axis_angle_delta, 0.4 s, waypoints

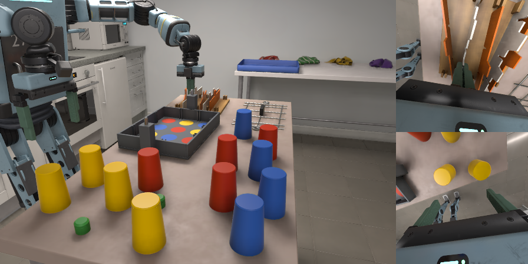R 458 -346 161, 0 0 -100, -8 -100 0, 110. L 524 362 70, 0 0 -100, 100 5 0, 2. Base. Camera 961 -816 386, -30 88 -37, 95 32 -1

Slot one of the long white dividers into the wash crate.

right position: 0.0 0.0 0.0; rotation: 0.34 0.64 0.69 0.1
left position: 0.1 -1.7 5.9; rotation: 0.47 -0.69 -0.55 0.4; gripper: 0.0
